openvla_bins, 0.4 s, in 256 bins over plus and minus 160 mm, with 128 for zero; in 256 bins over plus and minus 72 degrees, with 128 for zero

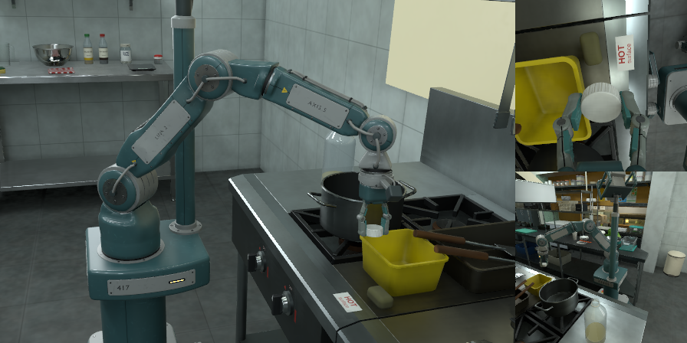R 239 121 1112, 0 98 20, -98 4 -22, 36. Base. Camera 1487, 3 -94 -34

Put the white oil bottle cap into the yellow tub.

171 130 162 126 123 126 97 128 128 128
